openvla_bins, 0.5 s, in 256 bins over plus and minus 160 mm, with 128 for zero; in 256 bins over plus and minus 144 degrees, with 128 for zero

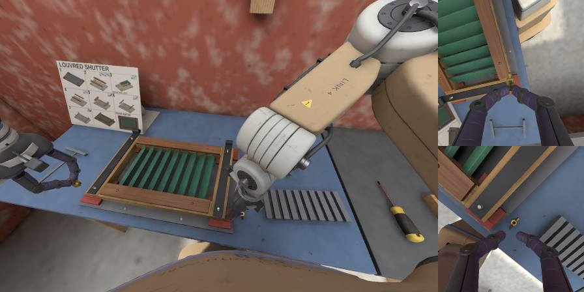R 71 188 432, 1 64 77, 83 -43 35, 17, tips 0 -17 146, 0 16 146. L -385 87 373, 2 62 79, -37 74 -57, 0, tips 0 7 145, 0 -7 146. Base. Camera 528, 0 -65 -76

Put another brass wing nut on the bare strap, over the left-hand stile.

131 136 132 128 145 149 29 128 129 129 128 127 129 128 128 128 128 128 128 0 128 128 128 128 128 128 128 128 128
